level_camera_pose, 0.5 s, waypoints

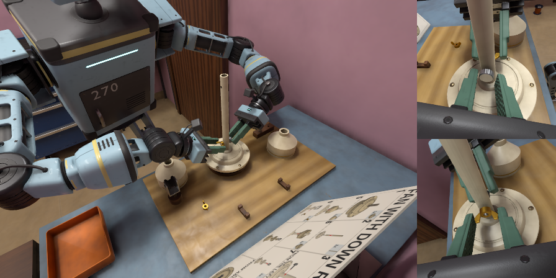R -4 468 498, 74 49 46, 50 7 -87, 32. L 44 468 527, -69 46 -56, -48 29 83, 26. Base. Camera 575, -5 66 75, 100 7 0
R499617374574549546550507413032 L511617382431546444452529583026 B500500500

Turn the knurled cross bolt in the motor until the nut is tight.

R499617374586545525545457422000 L511617382411540479458445572014
